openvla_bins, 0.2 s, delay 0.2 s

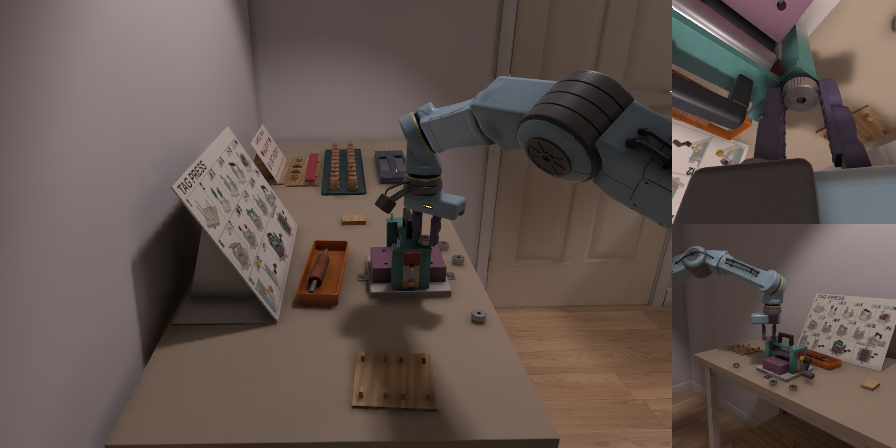R 157 20 937, 1 92 40, 77 25 -59, 24. Base. Camera 529, -3 -91 -41

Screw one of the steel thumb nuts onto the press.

132 128 128 130 208 162 0 128 128 128
